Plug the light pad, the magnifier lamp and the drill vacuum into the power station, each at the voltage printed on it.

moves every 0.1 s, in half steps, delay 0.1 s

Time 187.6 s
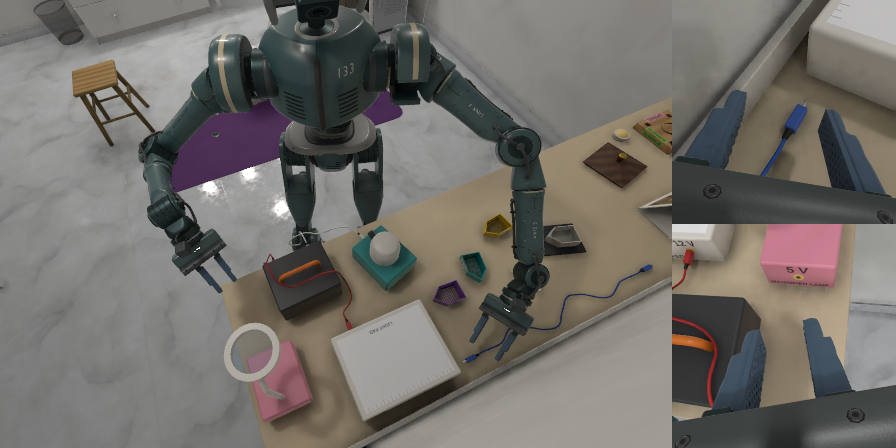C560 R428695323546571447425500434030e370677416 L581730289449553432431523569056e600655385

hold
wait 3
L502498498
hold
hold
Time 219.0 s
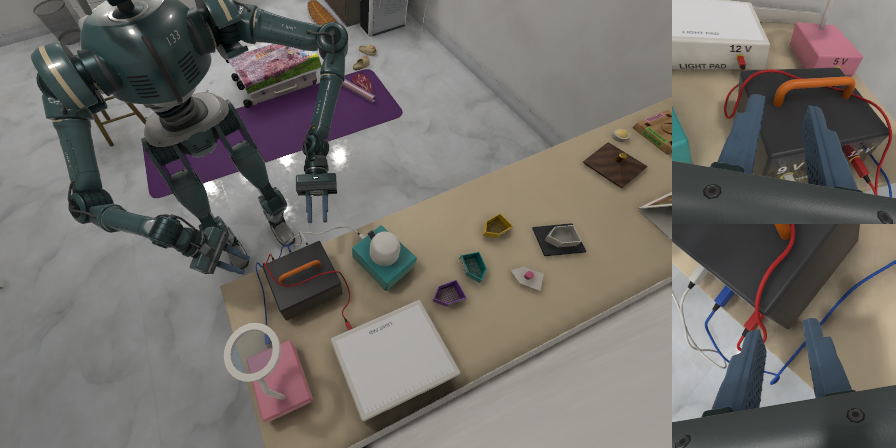C560 R431713343563577492473513405030e330685380 L480701367498530405400500502030e498646482

L501502498 B514517481
B517520476
B521524471
B524527466
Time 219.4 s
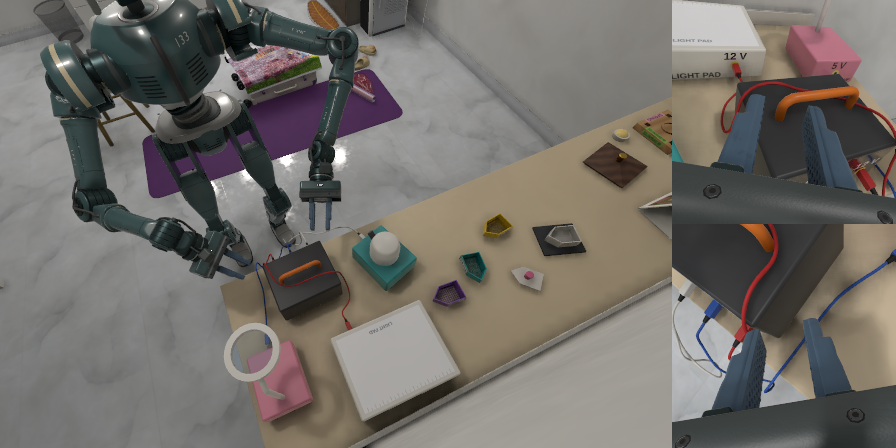C560 R432713339563577488467513406030e334685381 L482701360493530405400500507030e508646472

B526530463
B528532460
B530533458
B532535456
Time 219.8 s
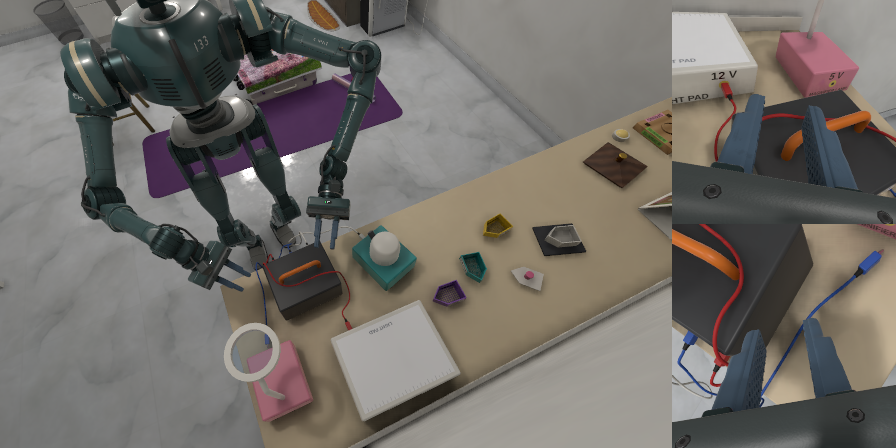C560 R433713330561577482457513411030e340685382 L485701345483530406402500518030e523646453

B534537454
B534539452
B534538452
B534538452
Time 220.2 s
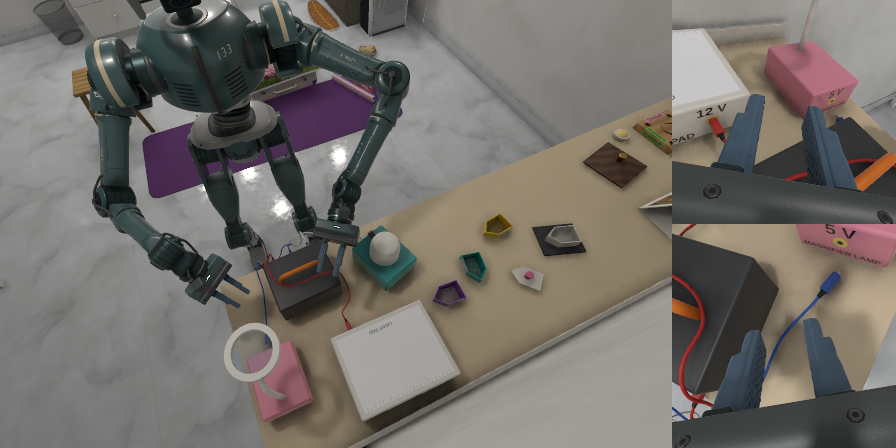C560 R433713318558577474445513417030e347685383 L486701326470530409405500531030e539646427

B534537453
B533537455
B531535457
B529533459
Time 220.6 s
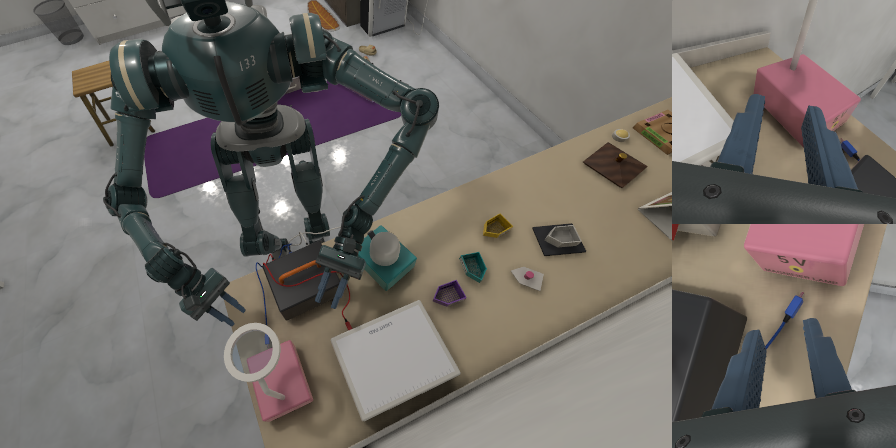C560 R430713305553577465434513426030e355685383 L484701305457530415411500546030e551646401

B527530462
B525528465
B522525468
B519522473
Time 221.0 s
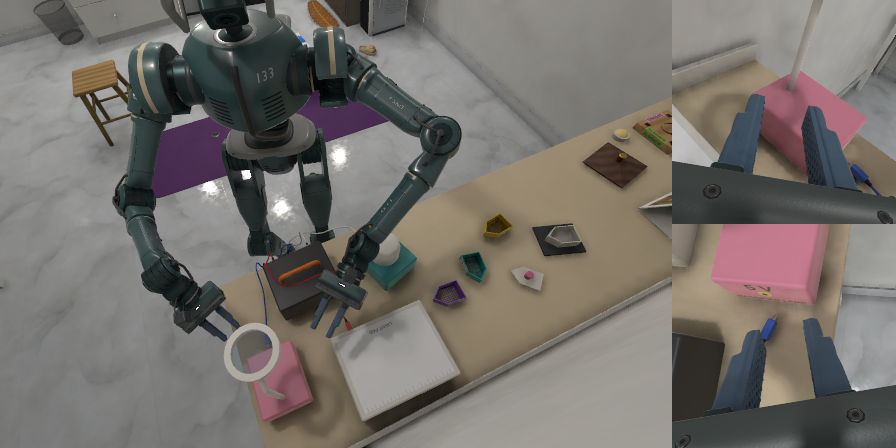C560 R427713297549577460426513434030e361685382 L481701291448530420416500555030e557646379

B516519477
B513515482
B509511487
B505506492
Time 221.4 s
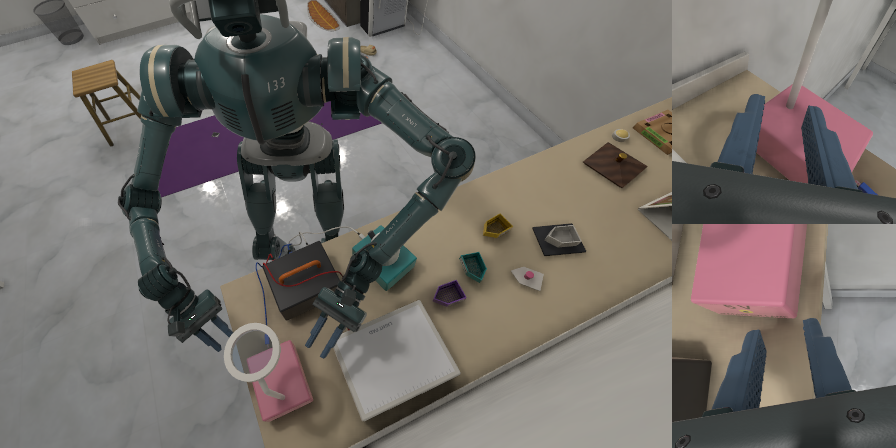C560 R426713293547577457423513438030e364685381 L479701284444530423419500559030e560646368

hold
hold
hold
hold
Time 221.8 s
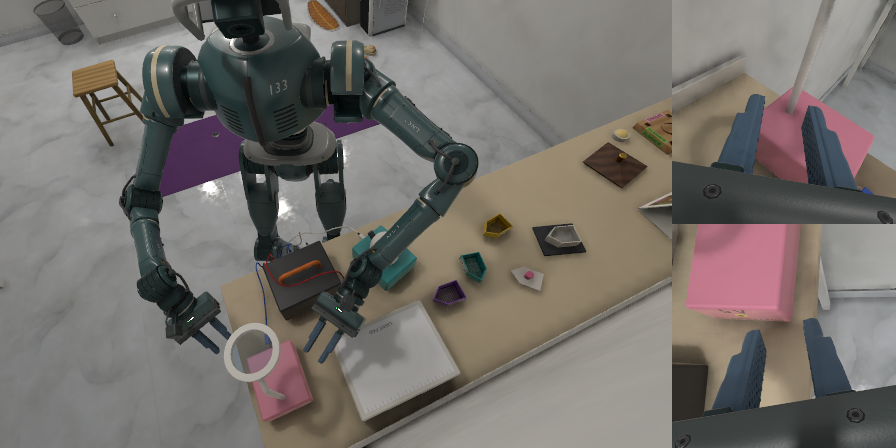C560 R425713292547577457422513438030e364685381 L478701283443530423420500560030e560646367

R519518510510512503526
R538534520522524504500
R550542525528528505500
R546542524528528505500
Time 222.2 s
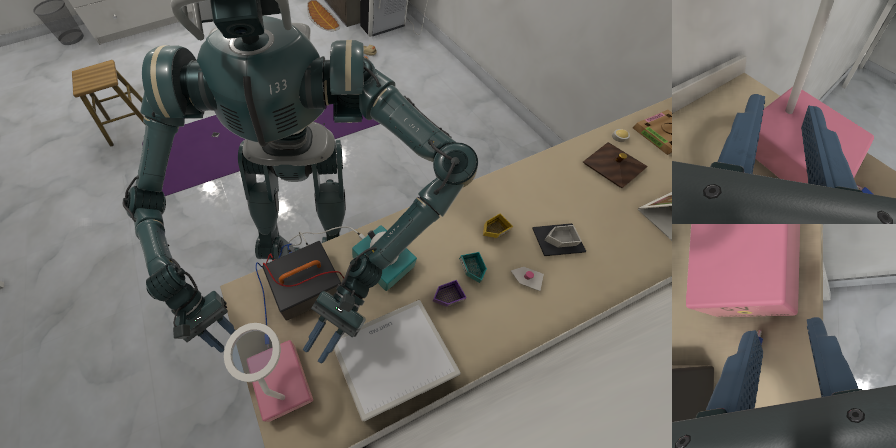C560 R430717295541582460416517449044e370687379 L478701283443530423420500560030e560646367

R548542526528526503500
R548542526526526500500
R544546524524524498500
R536548523520520498500
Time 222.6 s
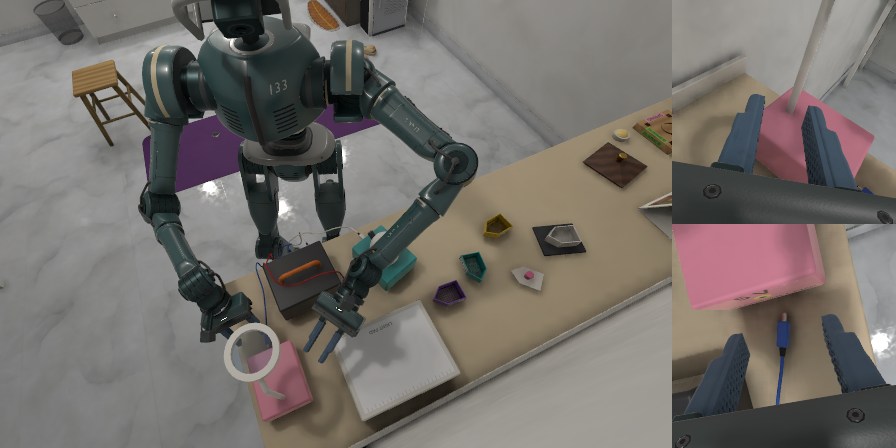C560 R441728301532590470407524472056e379689377 L478701283443530423420500560030e560646367

R521530514512512499500
R508510505
hold
hold
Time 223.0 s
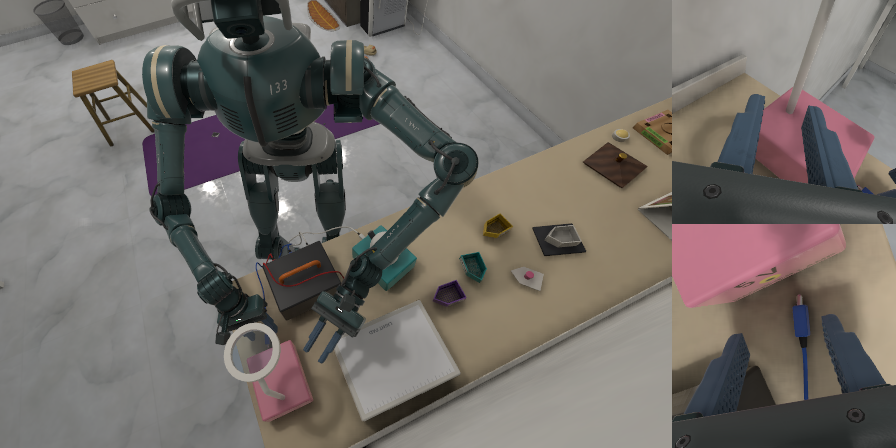C560 R444731303531591474406526478056e382689378 L478701283443530423420500560030e560646367

R500500500
R500502500502500500475
R498518498508500501500
R497534494514500499500
R499542492
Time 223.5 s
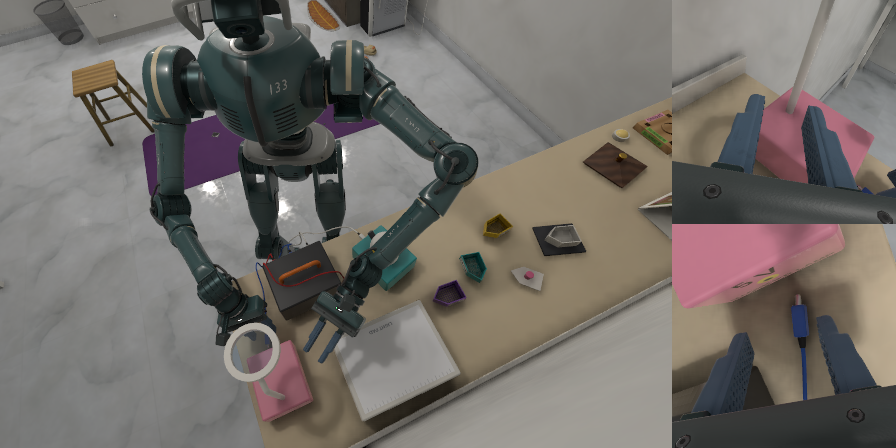C560 R444735302531593478406527480035e384689376 L478701283443530423420500560030e560646367

R501538492504500498500
R500532496
R500522498
R500512500
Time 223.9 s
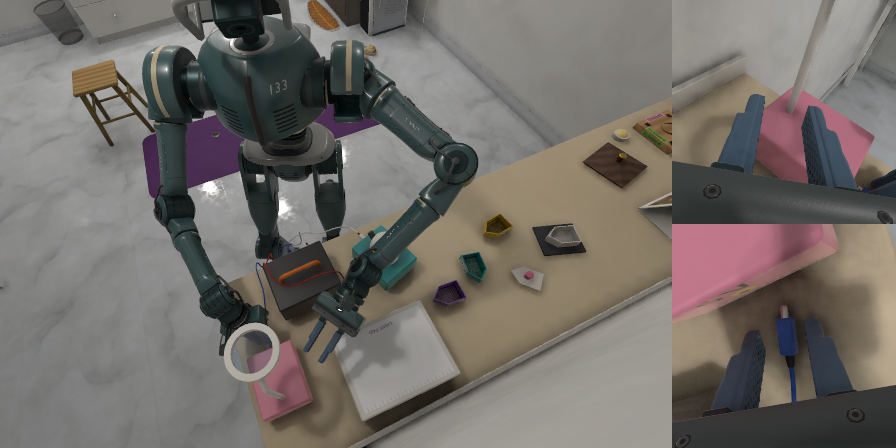C560 R444741301532593480406528480031e386689376 L478701283443530423420500560030e560646367

hold
hold
R500510500500500500469
hold
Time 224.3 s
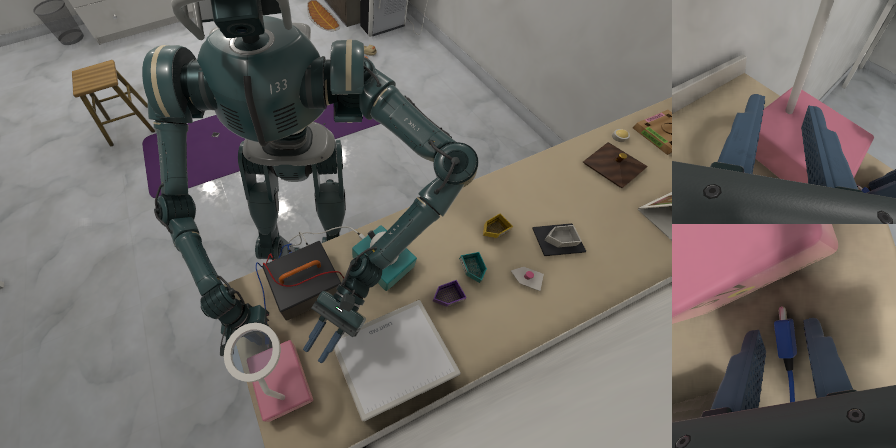C560 R443741301531593480406527480026e386689376 L478701283443530423420500560030e560646367

hold
hold
hold
hold
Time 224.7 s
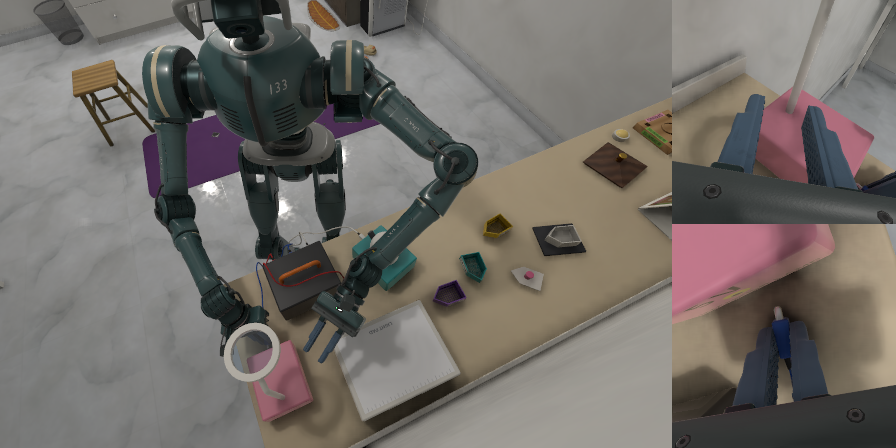C560 R443742301531593480406527480011e386689376 L478701283443530423420500560030e560646367

hold
hold
hold
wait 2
R502476502 L497524490504508498500
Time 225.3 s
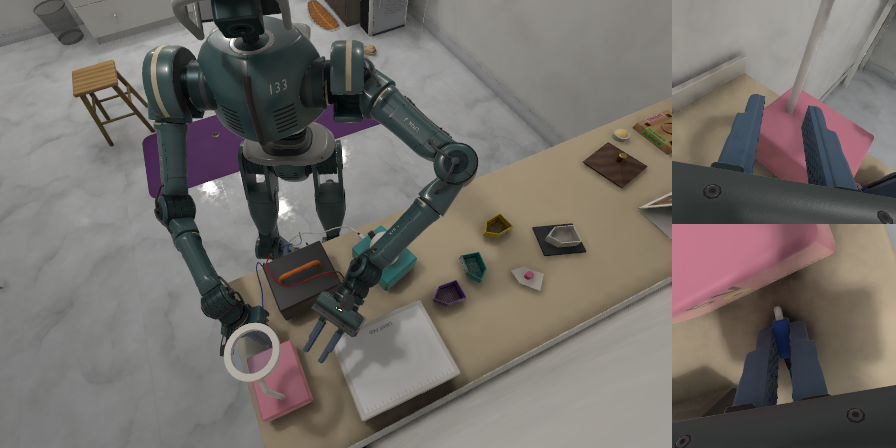C560 R443742301531593480406527480011e386689376 L478701283443530423420500560030e560646367

R502450502 L496548480507516495500
R500438498e493492493 L494560475509518493500
R500464504494498499500 L496552478509516493500
R501490510488496497500 L496546482509514491500
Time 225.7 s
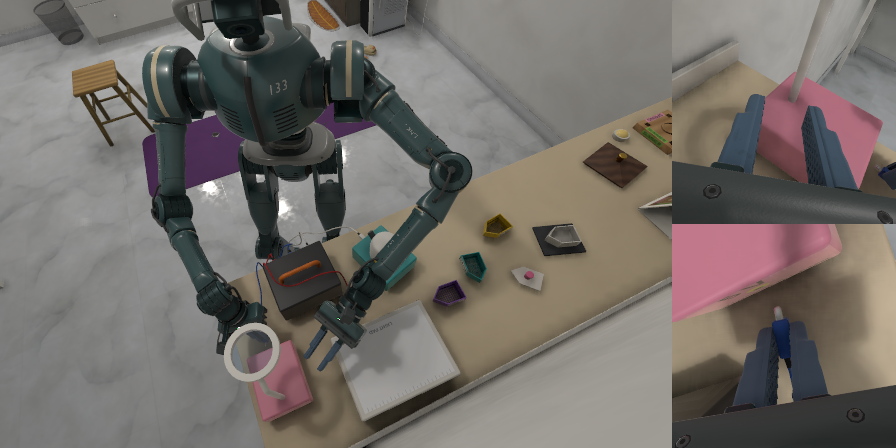C560 R444733301532593480406528480011e385688376 L477710279437536431426500568030e557661369

R501508514484494495500 L500542482507514491500
R503510512482494494500 L486532483505518492500
R501508508477492492500 L467526485509522491500
R502508504475492490500 L447512487509526489500
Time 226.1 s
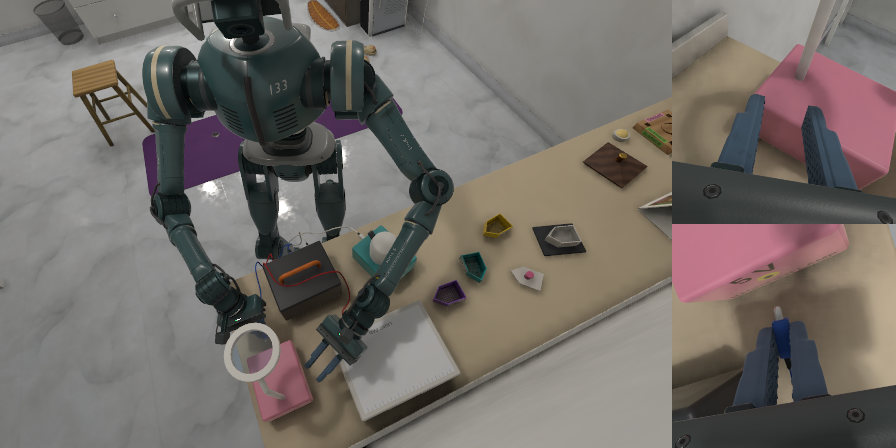C560 R444734304536588470408528473011e379693382 L475718276431543441435500576030e548674369

R500518502479494490500 L439502488509526487500
R500522502486498495500 L446508493509522489500
R500516502494500497500 L470522495505512492500
L490534499
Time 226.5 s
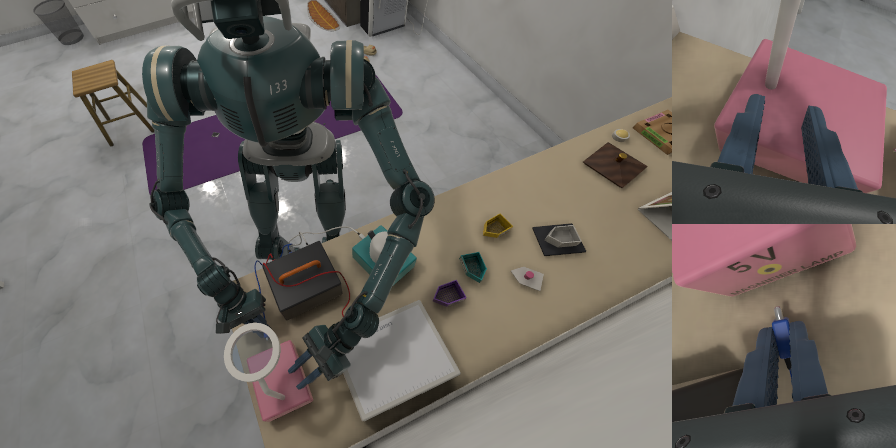C560 R444737304542582460411529466011e377696387 L463721274427553457450500586030e537672362

L500530500
L502522500
hold
hold
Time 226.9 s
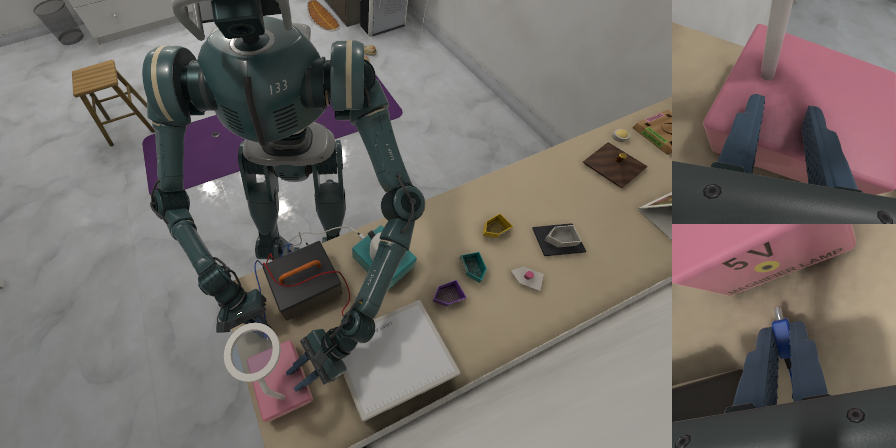C560 R444737304542581460411530466011e377696387 L463725274426552457450500586030e534675363

hold
R505500492508496503500 L502516500
R507498485518492506500 L502522500
R508496479521492508500
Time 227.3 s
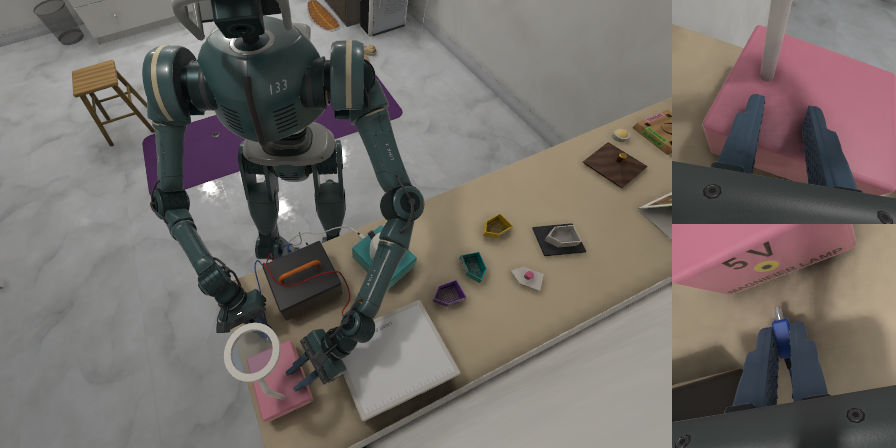C560 R445737303542584466411530465011e379694383 L463725273426551457449500586030e534675363

R508498479521492508500 L504524502
R508498481519492508500
R508498483517494508500
R508498483512496505500
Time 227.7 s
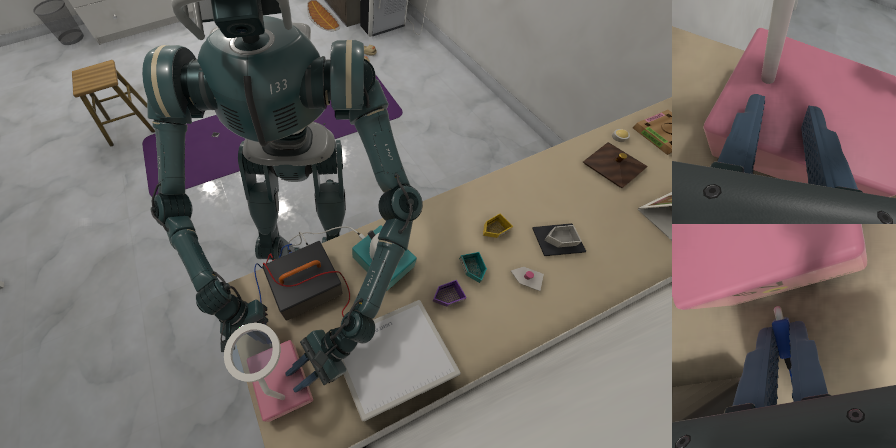C560 R446736299538590480411530465011e386687374 L463725273426551456449500586030e533675363

R508500483
R506502482
R508502479
R511502471
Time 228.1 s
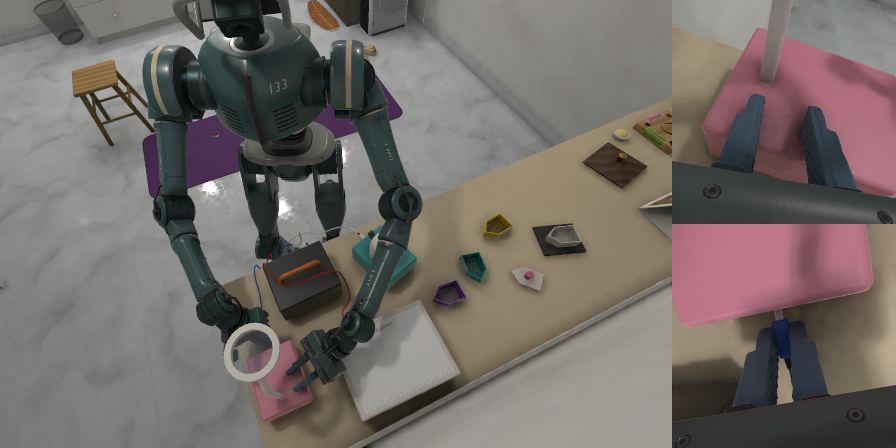C560 R447736298537592485411530465011e390683371 L463725273426551456449500586030e533675363

R513502467
hold
R509504485
hold
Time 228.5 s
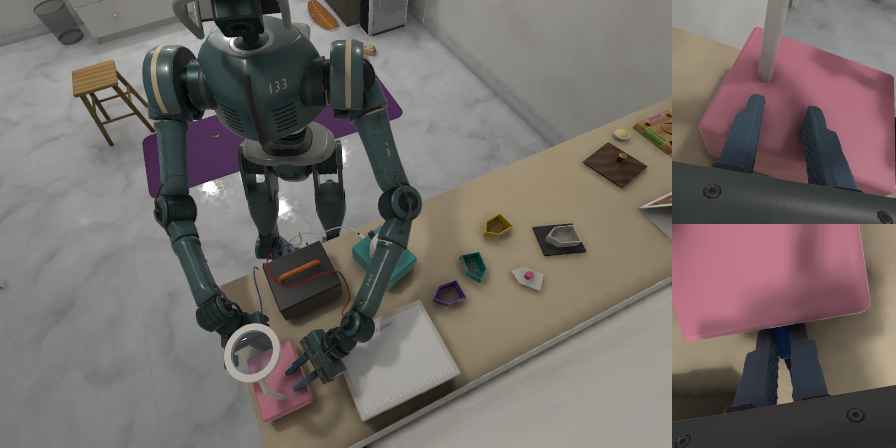C560 R447736295536592485411529465011e392682369 L463725273426551456449500586030e533675363

hold
R507502493
R504502500
R502502502
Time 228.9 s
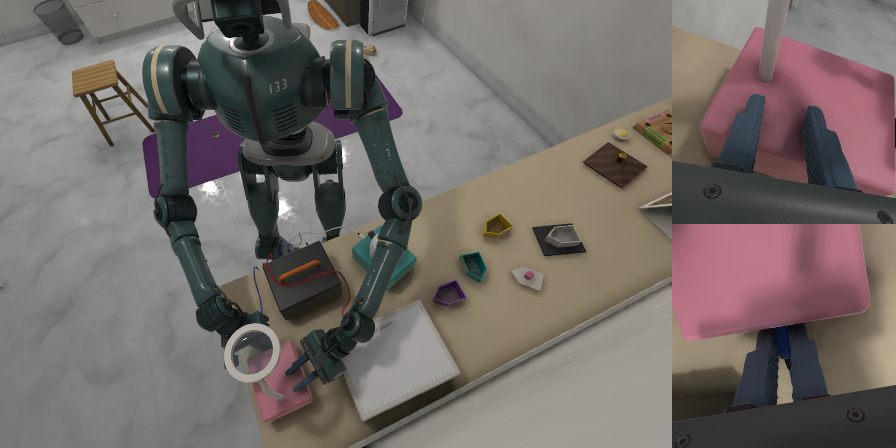C560 R447736295536592483411529465011e391683370 L463725273426551456449500586030e533675363

hold
hold
R504502502500500498515
hold
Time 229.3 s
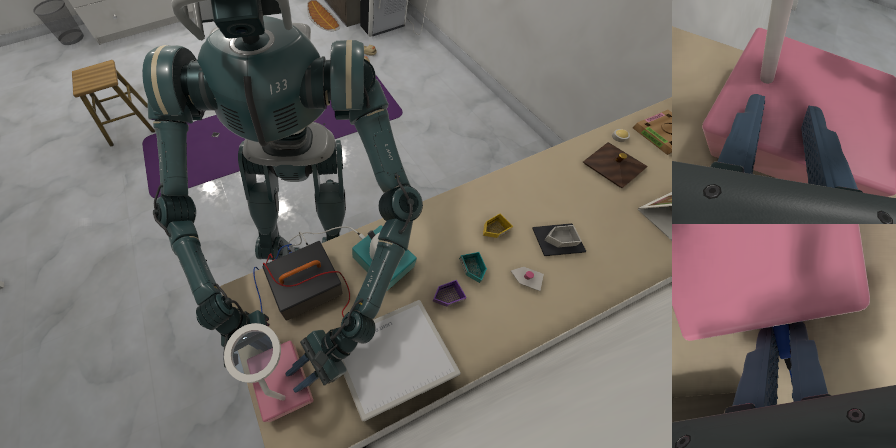C560 R448736296537591483411529464017e390683370 L463725273426551456449500586030e533675363

hold
hold
hold
hold
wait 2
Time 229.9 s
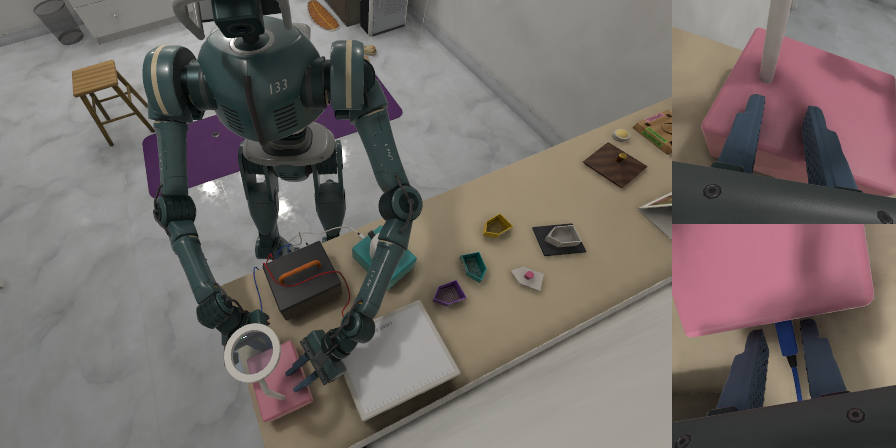C560 R448736296538591482411530464026e390683371 L463725273426551456449500586030e533675363

R498504496
R499504494
hold
hold
hold
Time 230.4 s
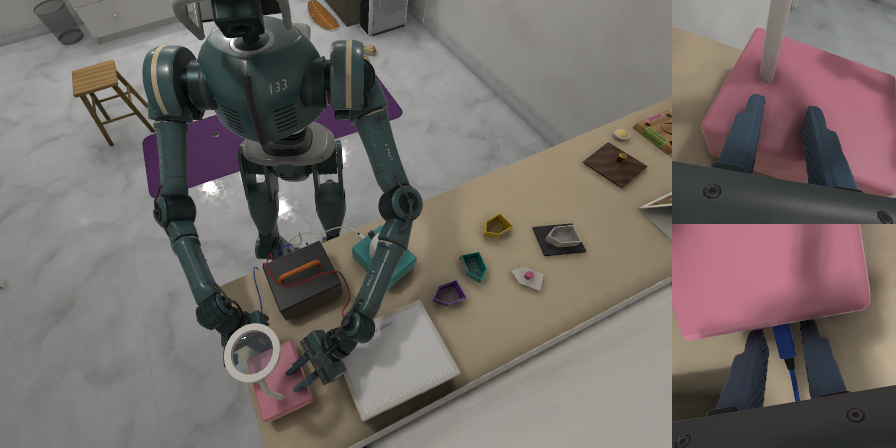C560 R447736295538591482411530465026e390683371 L463725273426551456449500586030e533675363

R492468519500500500504 L527484514
R484434539 L552444527
R478416548500500502500e448510519 L564406524
R478414548 L564400522
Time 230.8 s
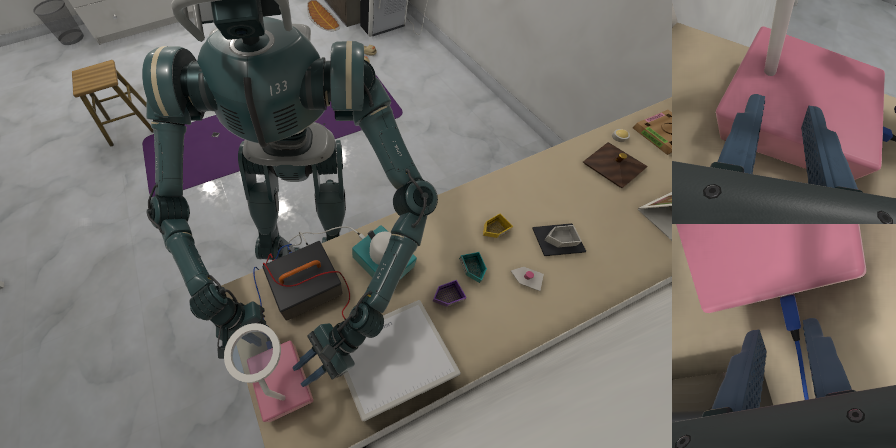C560 R444723303537591482411529465030e382685373 L473712278427553457449500586030e547669365

R470418539 L565406514e569442518
R461416533 L563410510
R455414526 L537444507
R456422520 L514480503
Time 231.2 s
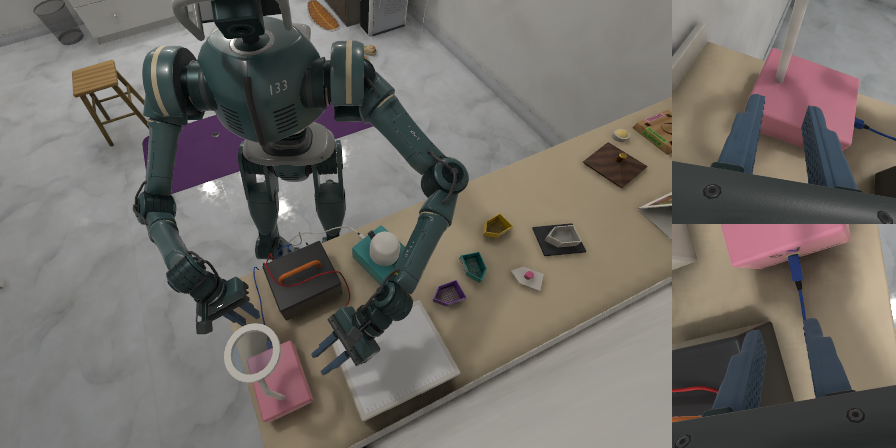C560 R438708309537591482411529465030e373683374 L483698279427553457449500586030e558659369

R469450509
hold
hold
R500500500
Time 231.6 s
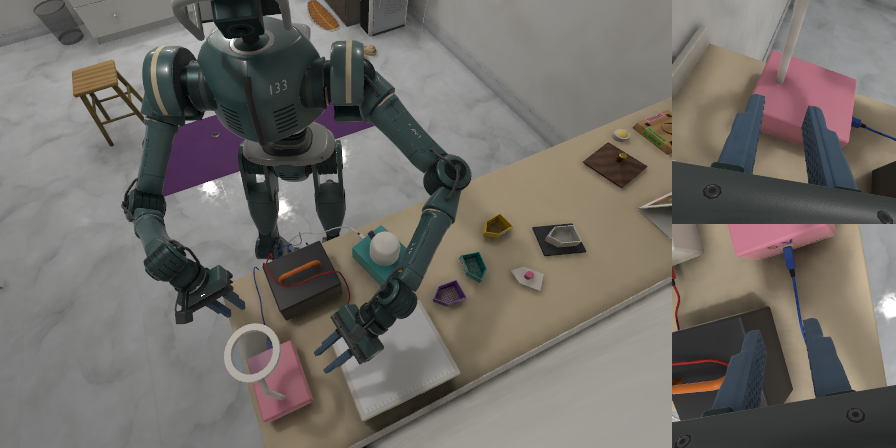C560 R434701310537591482411529465030e370681374 L484698279427553457449500586030e559659369

hold
R500500500
hold
hold
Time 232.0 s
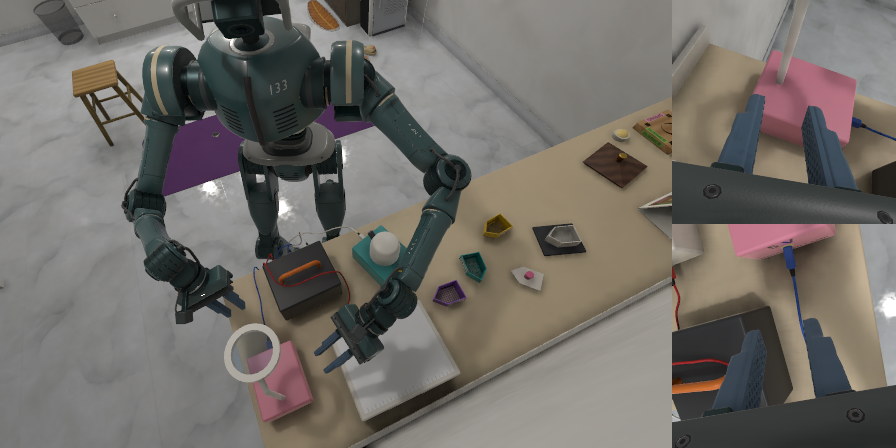C560 R434701310537591482411529465030e370681374 L483698279427553457449500586030e559659369

hold
hold
hold
hold
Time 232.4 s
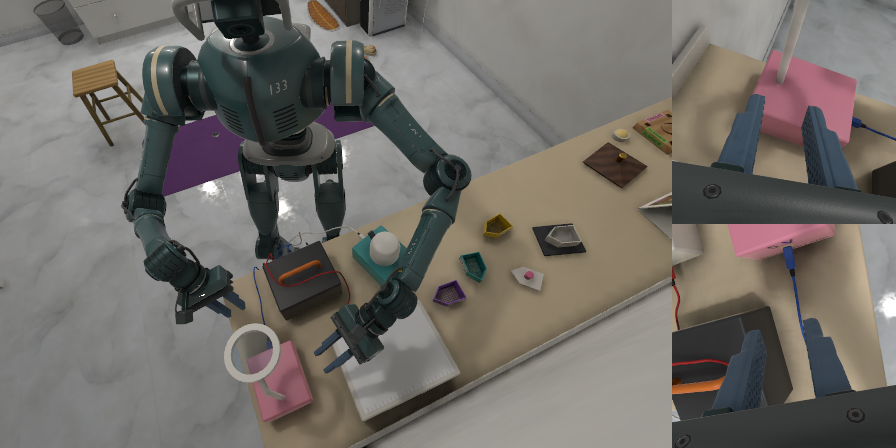C560 R434701310537591482411529465030e370681374 L483698279427553457449500586030e558659369

done
